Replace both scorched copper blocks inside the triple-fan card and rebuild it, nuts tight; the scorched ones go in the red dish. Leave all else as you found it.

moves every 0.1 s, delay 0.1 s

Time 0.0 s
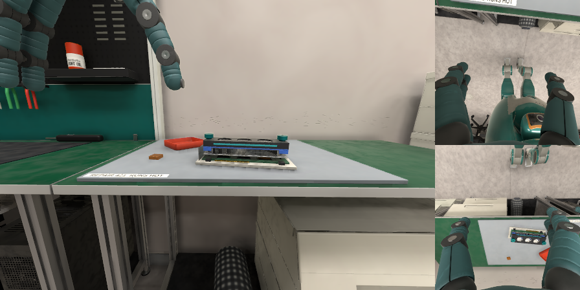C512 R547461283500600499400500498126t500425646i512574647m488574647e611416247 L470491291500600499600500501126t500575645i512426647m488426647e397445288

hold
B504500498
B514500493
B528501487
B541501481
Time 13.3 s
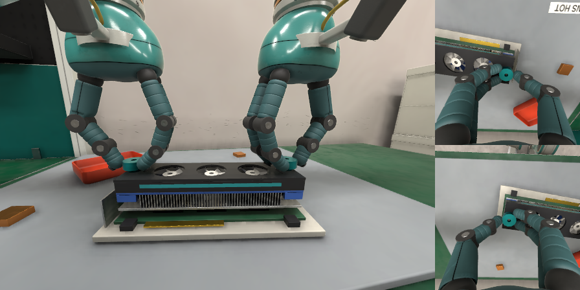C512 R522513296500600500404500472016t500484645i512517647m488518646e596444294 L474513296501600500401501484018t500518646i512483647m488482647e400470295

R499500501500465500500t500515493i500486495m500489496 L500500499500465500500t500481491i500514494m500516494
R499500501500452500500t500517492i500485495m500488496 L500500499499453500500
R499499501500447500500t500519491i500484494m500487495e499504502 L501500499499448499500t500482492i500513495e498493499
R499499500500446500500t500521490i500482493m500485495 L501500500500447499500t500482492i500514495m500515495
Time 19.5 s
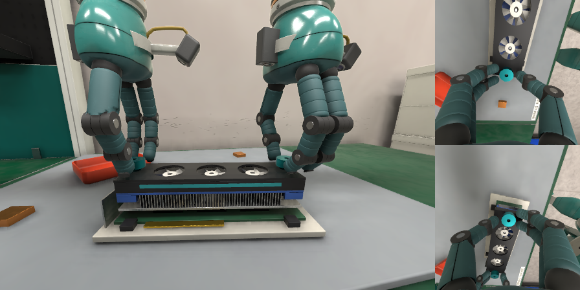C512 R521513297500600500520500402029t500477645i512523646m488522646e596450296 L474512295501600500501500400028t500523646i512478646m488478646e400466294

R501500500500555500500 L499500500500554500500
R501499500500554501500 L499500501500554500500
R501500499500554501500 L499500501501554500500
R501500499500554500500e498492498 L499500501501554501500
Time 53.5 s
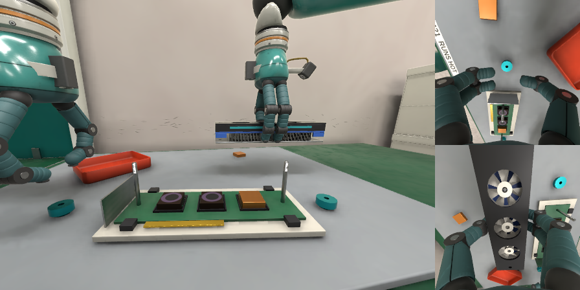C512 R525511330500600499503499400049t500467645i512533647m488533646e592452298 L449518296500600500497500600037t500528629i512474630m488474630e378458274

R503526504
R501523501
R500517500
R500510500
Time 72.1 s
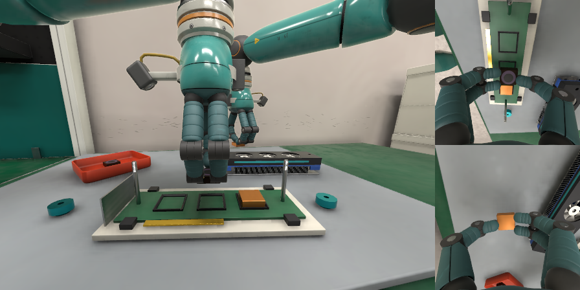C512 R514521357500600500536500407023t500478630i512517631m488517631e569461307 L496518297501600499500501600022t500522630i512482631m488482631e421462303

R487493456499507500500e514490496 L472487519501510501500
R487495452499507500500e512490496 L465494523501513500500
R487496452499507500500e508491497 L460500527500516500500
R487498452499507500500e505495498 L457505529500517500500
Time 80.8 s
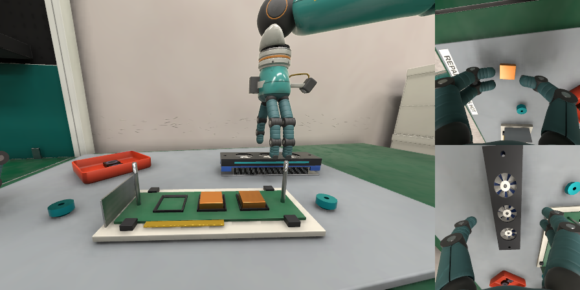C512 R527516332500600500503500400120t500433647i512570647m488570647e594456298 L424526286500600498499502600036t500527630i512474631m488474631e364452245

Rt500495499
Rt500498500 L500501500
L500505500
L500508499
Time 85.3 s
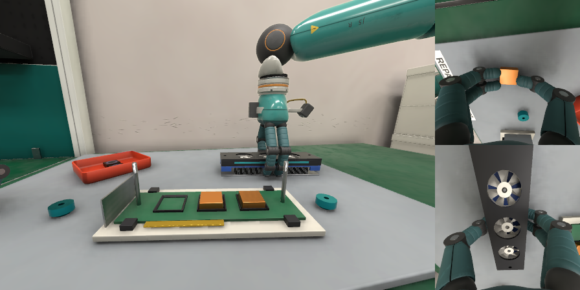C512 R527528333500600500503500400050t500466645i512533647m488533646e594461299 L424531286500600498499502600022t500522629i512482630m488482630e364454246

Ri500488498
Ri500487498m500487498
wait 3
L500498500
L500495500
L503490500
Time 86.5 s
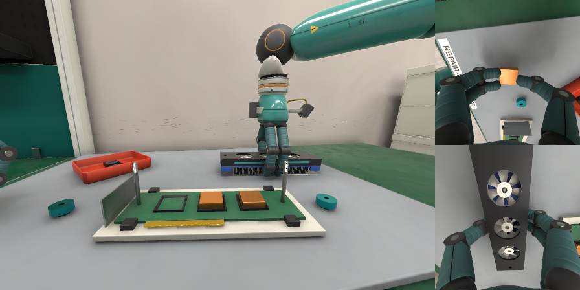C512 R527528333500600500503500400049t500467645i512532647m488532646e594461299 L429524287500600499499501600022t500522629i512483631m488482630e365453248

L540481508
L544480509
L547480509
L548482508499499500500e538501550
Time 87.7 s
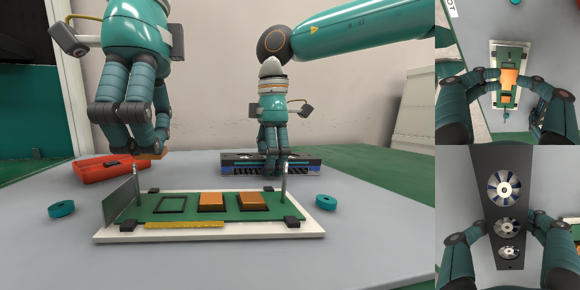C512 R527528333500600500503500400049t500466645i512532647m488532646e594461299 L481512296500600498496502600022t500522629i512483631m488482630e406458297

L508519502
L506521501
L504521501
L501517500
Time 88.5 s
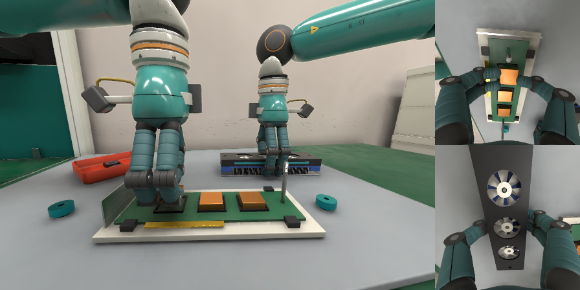C512 R527528333500600500503500400049t500466645i512532647m488532646e594461299 L485525296500600499496501600022t500522629i512483631m488482630e410467299

hold
hold
L500500500
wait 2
L500501498
L501502497
L501503497
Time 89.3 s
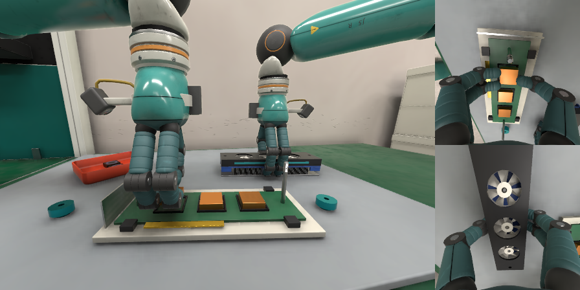C512 R527528333500600500503500400049t500466645i512532647m488532646e594461299 L485526296500600499496501600022t500522629i512483631m488482630e410467299

L500503499
L500502500
L500502500
hold
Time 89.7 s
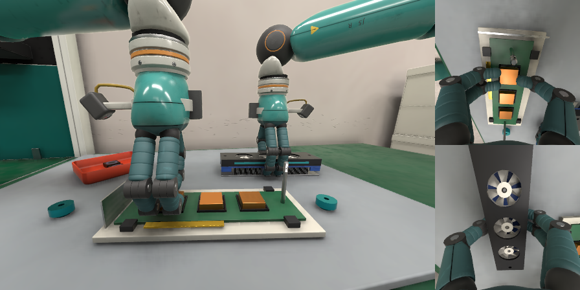C512 R527528333500600500503500400049t500466645i512532647m488532646e594461299 L485527295500600499497501600022t500522629i512483631m488482630e410468299

L500501500
hold
hold
R500496500 Lt500496498i500503499
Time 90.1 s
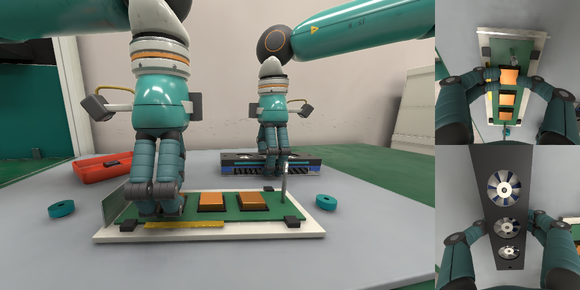C512 R527528333500600500503500400049t500466645i512532647m488532646e594461299 L485528295500600499497501600022t500522629i512483630m488482630e410469299

R500491500 Lt500498500i500501500m500501500
R500483500 Lt500501500i500499500m500499500
R499476499 L500499500t500502500i500498500m500497500
R498471498 L499494500t500504500i500496500m500496500
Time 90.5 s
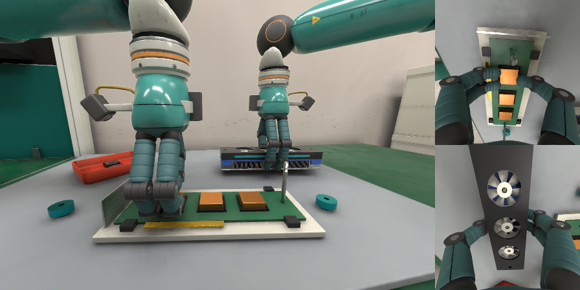C512 R527523333500600500503500400049t500466645i512532647m488532646e594459299 L485527295500600499496501600023t500522630i512482631m488482631e410469299

R497471496 L497488500t500506500i500492500m500492500
R494472492 L489484500501500500500t500504500
R490475487 L479483499
R485479482 L467484500i500497500
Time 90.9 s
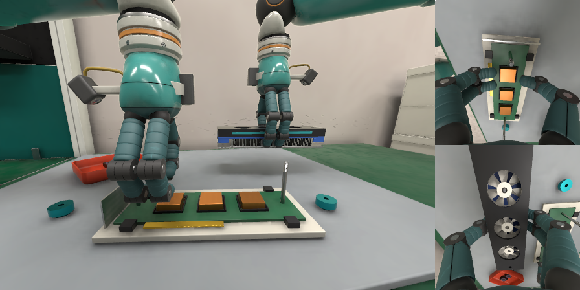C512 R525511330500600500502500400049t500466645i512532647m488532646e593454298 L482522296500600499496501600035t500528630i512475631m488475631e408466298

R481483477 L458487500e460486475
R478489473 L453491499
R477494470e488492503 L452494499500501501500
R476497470e486493504 L456498500
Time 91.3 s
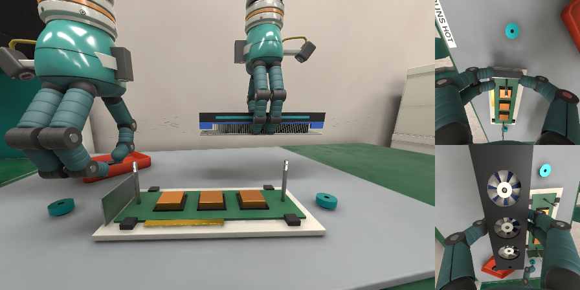C512 R517505319500600500503500400049t500466645i512532647m488532646e589449299 L463516296501600500497500600037t500528630i512473631m488474631e391460288

R476500470e485496505 L464501500
R476502470e482495505 L476504500
R477500471 L488506500
R480501474499499500500 L496505500
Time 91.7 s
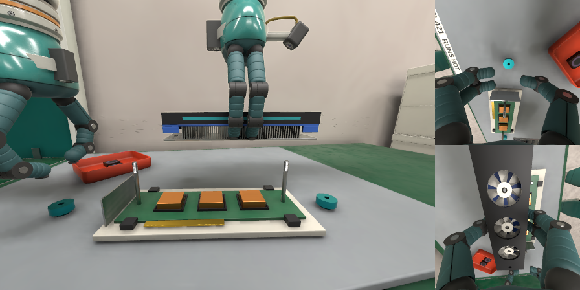C512 R506505306500600500503500400049t500466645i512532647m488532646e582447301 L450517296500600499497501600037t500528630i512473631m488474631e378458275

R482502478 L500503500
R487503484
R491503488500500501500
R494503492
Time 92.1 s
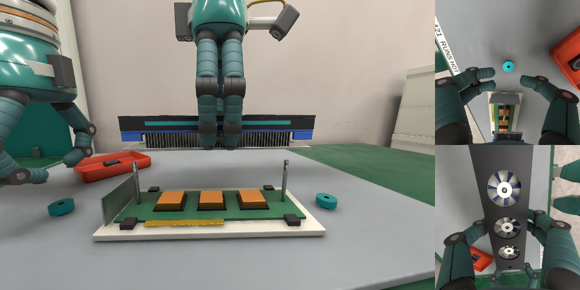C512 R499506297500600500503500400049t500466645i512532647m488532646e575446303 L449518296500600499497501600037t500528630i512473631m488474631e378459274

R496503496
R498503498
hold
R500501500
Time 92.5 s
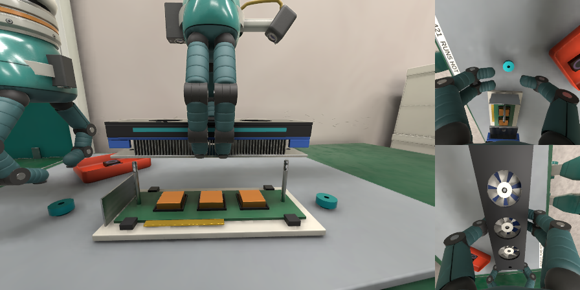C512 R498507295499600500503500400049t500466645i512532647m488532646e573446303 L449518296500600499497501600037t500528630i512473631m488474631e378458274

hold
hold
R500499500
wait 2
Lt500501502i500498502m500498502
Lt500511510i500488510m500488510
Lt500528517i500471517m500471517
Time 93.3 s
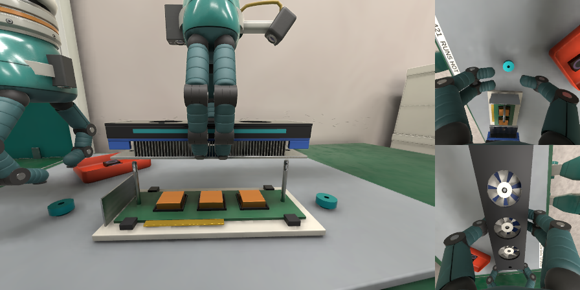C512 R498507296499600500503500400049t500466645i512532647m488532646e573447303 L449518296500600499497501600039t500529631i512472632m488473632e378459274

Lt500537514i500464514m500463514
Lt500533507i500469507m500468507
Lt500521500i500482501
Lt500512499i500488499m500488499
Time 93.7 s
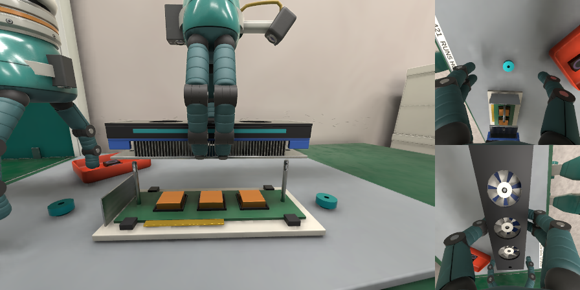C512 R498507296499600500503500400049t500466645i512532647m488532646e573446303 L449518296500600499497501600115t500567647i512434648m488434648e378459274

Lt500506499m500494499
hold
hold
R500501500
R500502500
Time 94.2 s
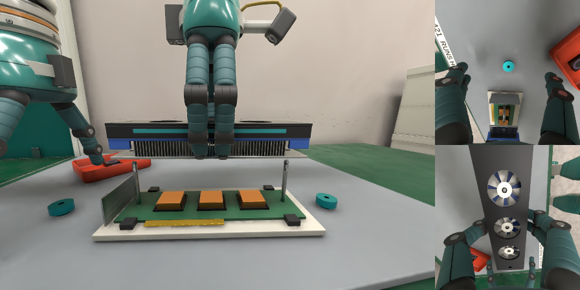C512 R498507296499600500503500400049t500466645i512532647m488532646e573446303 L449518296500600499497501600126t500575646i512426647m488426647e378459274

R500504500
R500505500
R500505500500500499500
R500504500
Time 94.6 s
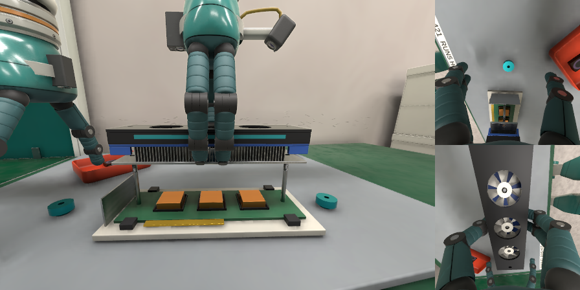C512 R498509296499600500503500400049t500466645i512532647m488532646e573448304 L449518296500600499497501600126t500575646i512426647m488426647e378459274

R500504500
R500504500
R500504500
R501504500
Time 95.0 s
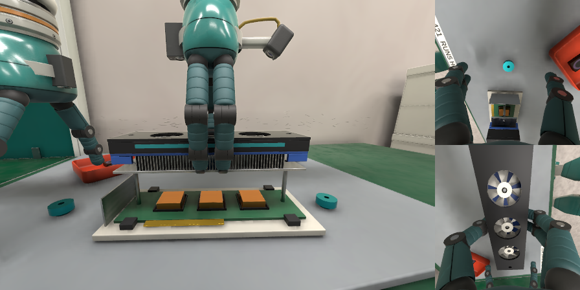C512 R498511296500600500503500400049t500466645i512532647m488532646e572449304 L449518296500600499497501600126t500575646i512426647m488426647e378459274

R501504500
R500504500
R500505500
R500505500
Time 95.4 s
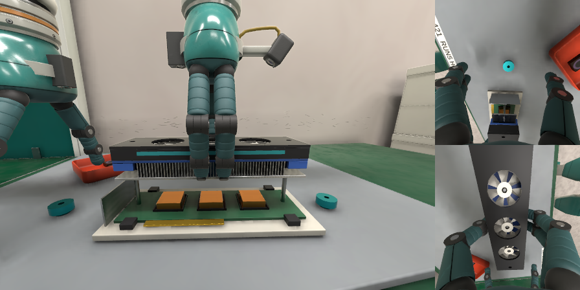C512 R498513296500600500503500400049t500466645i512532647m488532646e572450304 L449518296500600499497501600126t500575646i512426647m488426647e378459274

R500504500
R500504500
hold
hold
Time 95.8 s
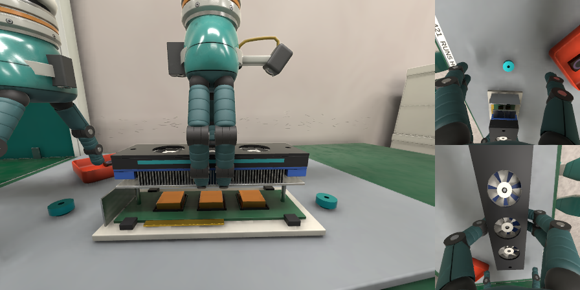C512 R498516296500600500503500400049t500466645i512532647m488532646e572451305 L449518296500600499497501600126t500575646i512426647m488426647e378458274

R500500500 Lt500499500i500501500m500501500
R500502500 Lt500491500i500510500m500509500
R500505500 Lt500488500i500512500m500512500
R500506500 Lt500489500i500511500m500511500
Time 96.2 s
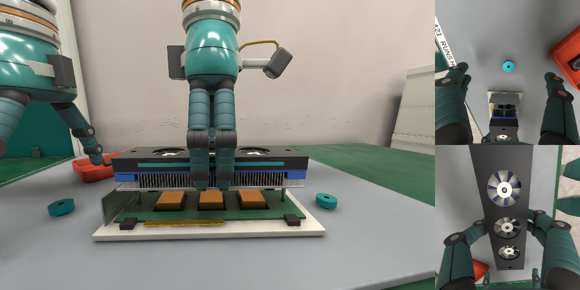C512 R498516296500600500503500400049t500466645i512532647m488532646e572452305 L449518296500600499497501600126t500573646i512428647m488429647e378458274

R500507500 Lt500491499i500510499m500511499
R500507500 Lt500493500i500511500m500511500
R500507500 Lt500494500i500511500m500511500
R500506500 Lt500494500i500512500m500512500
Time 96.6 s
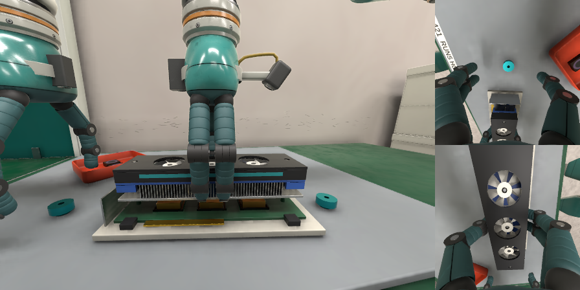C512 R498520296500600500503500400049t500466645i512532647m488532646e572453305 L449518296500600499497501600099t500560646i512443647m488444646e378459274

R500504500 Lt500493500i500511500m500512500
R500503500 Lt500493500i500511500m500512500
Lt500492500i500512500m500512500
Lt500492500i500512500m500512500
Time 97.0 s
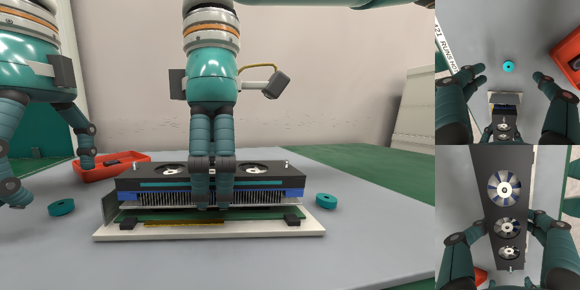C512 R498522296500600500503500400049t500466645i512532647m488532646e572455305 L449518296500600499497501600078t500552646i512456647m488457647e378458274

Lt500491500i500512500m500512500
Lt500491500i500511500m500505500
Lt500491500i500505500m500505500
Lt500489500i500504500m500504500
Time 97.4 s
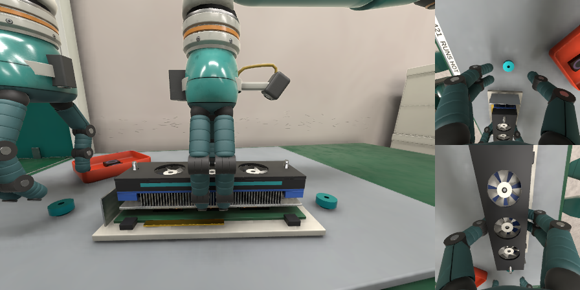C512 R498522296500600500503500400049t500466645i512532647m488532646e572455305 L449518296500600499497501600056t500543646i512469647m488470647e378459274

Lt500488500
Lt500498499i500504499
Lt500498500i500501500
R500501500t500511498i500492498m500492499 Lt500497499i500502499m500501499
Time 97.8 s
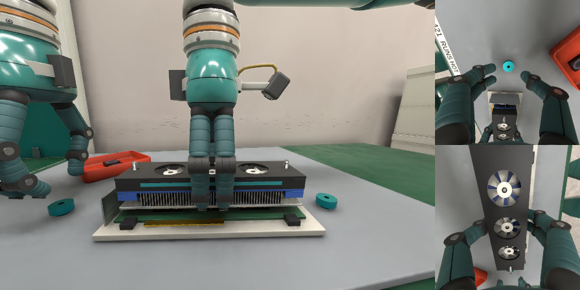C512 R498522296500600500503500400049t500466645i512532647m488532646e572455305 L449518296500600499497501600041t500531646i512473647m488473647e378459274

Rt500503500i500498500m500498500 Lt500492499i500503499m500504499
Rt500499500i500501500m500501500 Lt500496500i500499500m500499500
Rt500498500i500502500m500502500 Lm500499500
Rt500497500i500504500m500504500 Li500498501m500498501
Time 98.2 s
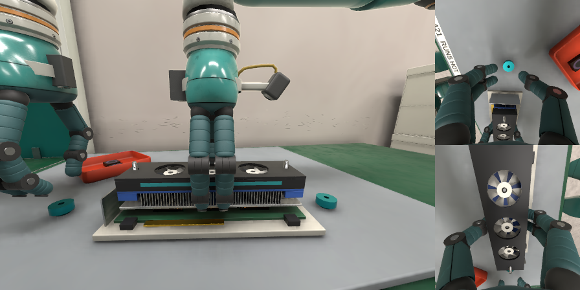C512 R498522296500600500503500400051t500465646i512533647m488533647e572455305 L449518296500600500497500600034t500527645i512476646m488475646e378459274

R500500500t500495500i500506500m500505500
R500498500t500492500i500508500m500507500
R500493500t500494500i500506500
R501486500
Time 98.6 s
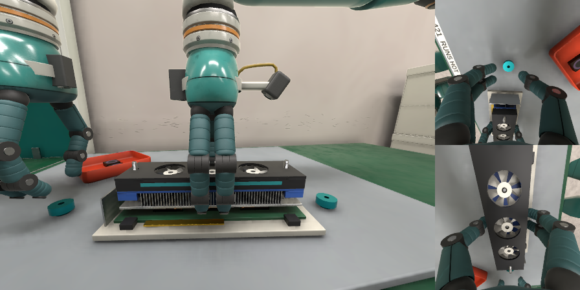C512 R498521296500600500503500400064t500459645i512540647m488539647e572455305 L449518296500600499497501600037t500528646i512473647m488473647e378458274

R504478500
R510475501
R520479501
R531484502
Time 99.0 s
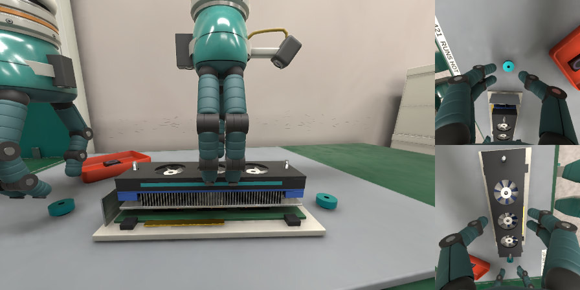C512 R501512296500600500503500400068t500457645i512542647m488541647e575450304 L449518296500600500497500600037t500528646i512473647m488473647e378458274

R541489504e541491484
R547494504
R549499504
R547506504
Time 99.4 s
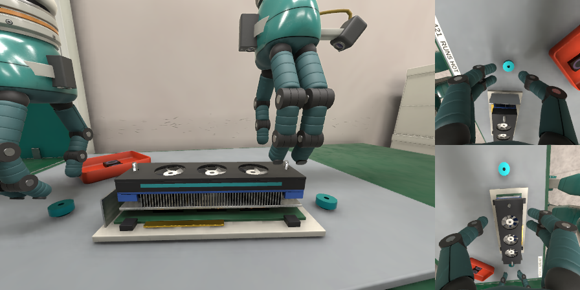C512 R520508297500600500503500400068t500457645i512542647m488541647e592447297 L449519296500600499497501600037t500528646i512473647m488473647e378459274

R539513503
R529519502
R519524502500501499500
R512526502
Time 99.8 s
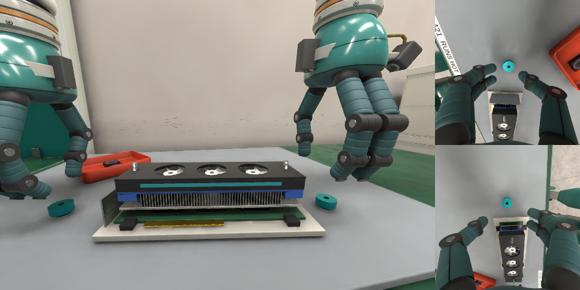C512 R535515299500600500503500400068t500457645i512542647m488541647e608451288 L449519296500600499497501600037t500528646i512473647m488473647e378459274

R505521501
R502513500
R500506500
hold
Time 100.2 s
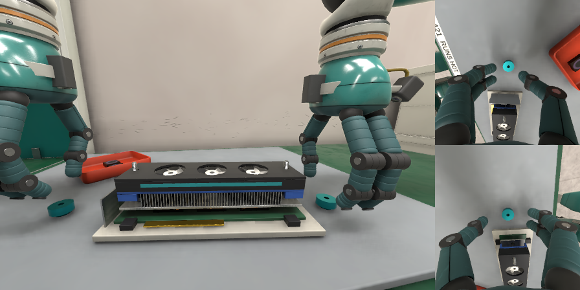C512 R537523299500600500502500400068t500457645i512542647m488541647e611455287 L449519296500600499497501600037t500528646i512473647m488473647e378459274

R500501500
hold
hold
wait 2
R500503501t500506500i500494500m500494500 L499504502
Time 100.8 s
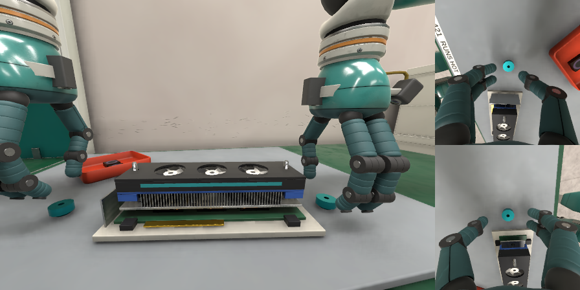C512 R537523299500600500502500400068t500457645i512542647m488541647e611456287 L449519296500600499497501600037t500528646i512473647m488473647e378459274

R500506501t500512500i500488500m500488500 L499508504
R500508500t500512500i500488500m500488500 L500510503501500500500
R500509500i500493500m500493500e499501501 L500511501
R500508500t500505499i500496499m500496499 L500512500
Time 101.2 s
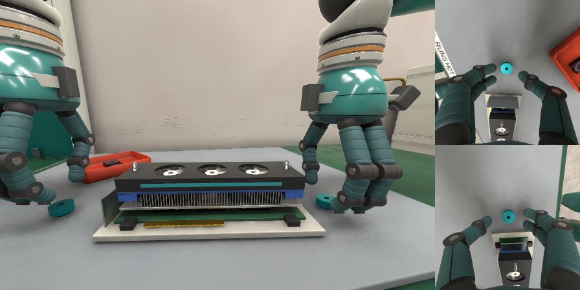C512 R537525299500600500502500400050t500466646i512533647m488533647e611457287 L449521297500600500497500600037t500528646i512473647m488473647e378460274

R500506501t500503500i500496500m500497500 L500512499
Rt500504499i500496499m500496499 L500511500
R500501500t500509498i500492499m500492499 L500509500
Rt500502500i500498500m500499500 L500505500
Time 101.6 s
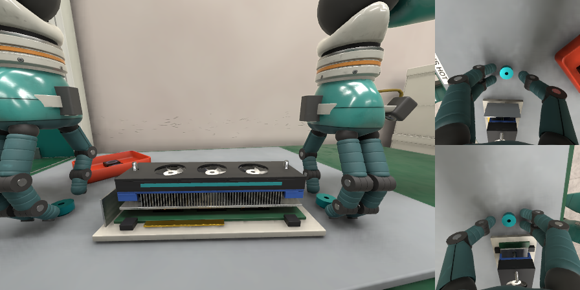C512 R537528299500600500502500400040t500471645i512528647m488528646e610457287 L449526297500600500497500600037t500528646i512473647m488473647e378463275

Rt500506499i500495499m500495499 L500502500
Rt500496502i500502501m500502501
Rt500497501
hold
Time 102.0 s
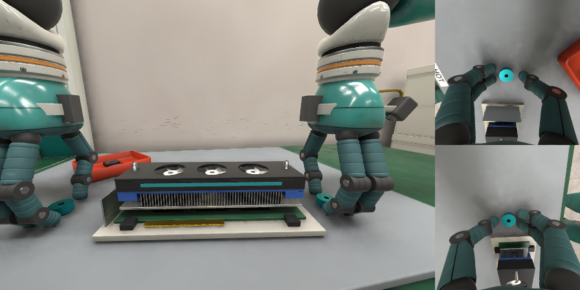C512 R537528299500600500502500400032t500475645i512524646m488525646e610457287 L449528297500600500497500600037t500528646i512473647m488473647e378463275

hold
Rt500504500i500496500m500496500 Lt500496500i500505500m500505500
Rt500505500i500495500m500495500 Lt500495500m500506500
Ri500495500m500495500 Lt500495500i500505500
Rt500505500i500495500m500495500 Lt500495500i500506500m500506500
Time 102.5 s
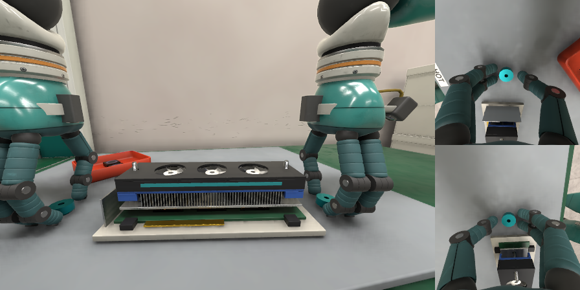C512 R537528299500600500502500400031t500476645i512524647m488524647e610457287 L449528297500600500497500600031t500525646i512476647m488476647e378463275

Rt500505500i500495500m500495500 Lt500495500i500505500m500506500
Rt500505500i500495500m500495500 Lt500495500i500505500m500506500
Rt500505500i500495500m500495500 Lt500495500i500506500m500506500
Rt500505500i500495500m500495500 Lt500495500i500506500m500506500
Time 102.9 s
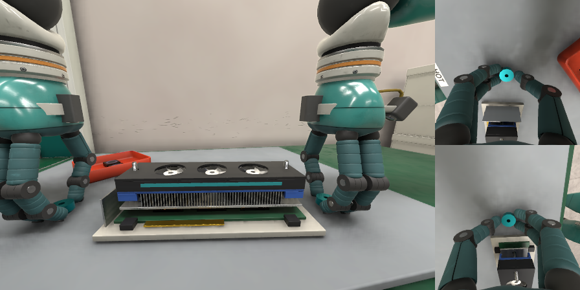C512 R537528299500600500502500400020t500481645i512518647m488518647e610457287 L449528297500600500497500600020t500519646i512482647m488483647e378463275

Rt500499500i500494500m500500499 Lt500500499i500506500m500501500
R500501500t500502499i500498499m500498499 Lt500496498i500502498m500503498
Rt500506497i500496498m500495498 Lt500493497i500504498m500505497
Rt500509497 Lt500491498
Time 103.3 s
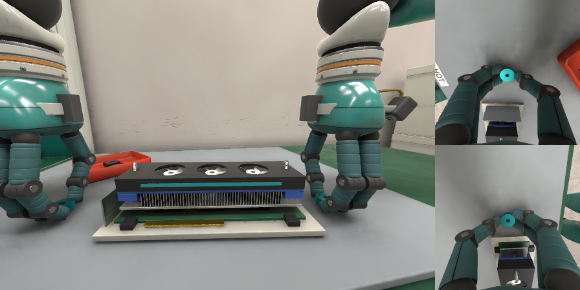C512 R537528299500600500502500400018t500481646i512515647m488517647e610457287 L449528297500600500497500600017t500519646i512485647m488485647e377463275

Rt500507498i500497499 Lt500494498i500503499m500504499
R500500500i500497499
Li500504498
Lm500505498
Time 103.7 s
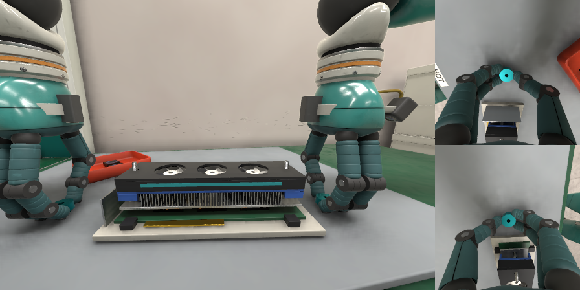C512 R537528299500600500502500400016t500483645i512515647m488517646e610457287 L449528297500600500497500600015t500517645i512484647m488484647e377463275

R500499500500499500500 L500500500500499500500t500494498i500505498
R500494500 L501495500
R500487500500497500500i500496499 L502489500500497500500
R498479499500486500500i500496498 L508482500500488500500
